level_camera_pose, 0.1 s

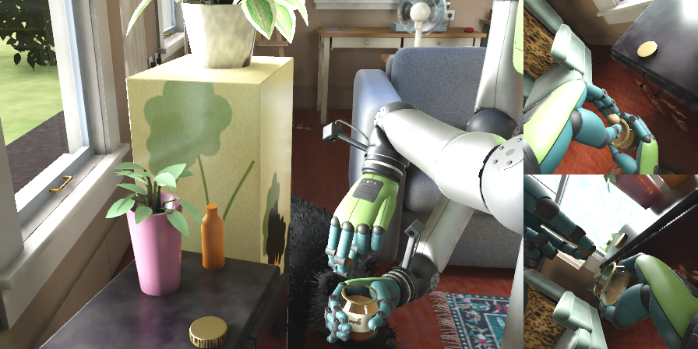R 146 482 648, -18 -5 -98, -98 -2 18, 25, tips 15 27 122, 21 71 123, 4 64 124, -12 67 120, -27 86 110. L 130 405 688, -3 100 1, 57 1 82, 14, tips 15 -32 124, 23 -61 125, 6 -62 124, -10 -43 57, -22 -42 51. Camera 492, 0 36 93, 100 0 0
R537621412482495402402498518025t500500500i500500500m500500500r500500500l500500500 L532601422497600501557501582014t500500500i500500500m500500500r500500500l500500500

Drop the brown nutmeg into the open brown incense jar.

R537620412482495402402498518010t505532489i499481496m500498499r500493497l500501499 L536604419499600499560501580000t501494499i499504499m500503499
